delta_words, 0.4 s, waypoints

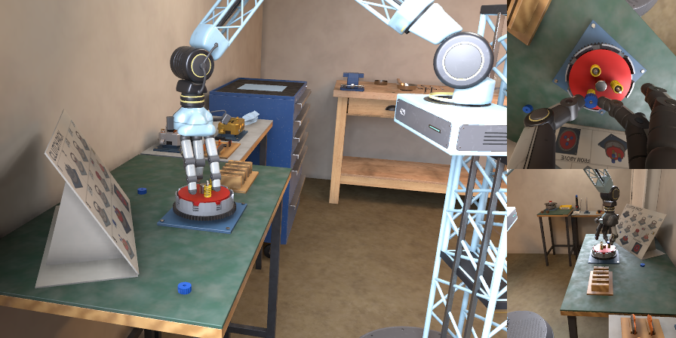R -144 388 1181, 0 100 1, 40 1 -92, 20, tips 0 -23 176, 30 94 176, 0 20 177, -30 95 176. Base. Camera 1353, 1 30 95, 100 -3 0

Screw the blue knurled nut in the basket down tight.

R near 2 ccw 8 open 3t500499500i500501500m500501500r500500499 B500500500
